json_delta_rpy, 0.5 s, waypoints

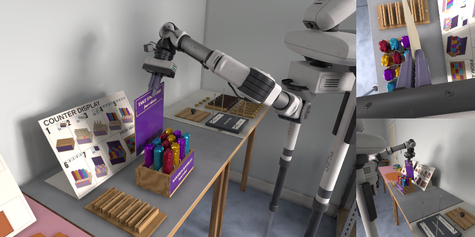R 814 41 345, 32 40 -86, 84 -53 6, 2. Base. Camera 819 915 633, -11 -91 -40, -99 10 3

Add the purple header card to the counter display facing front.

{"arm": {"position": {"x": 9.6, "y": -4.9, "z": -11.9}, "rotation": {"roll": 1.7, "pitch": 3.3, "yaw": 0.1}, "grip": 0.00}, "base": {"forward": 0.1, "left": 0.0, "turn_left": 0.0}}
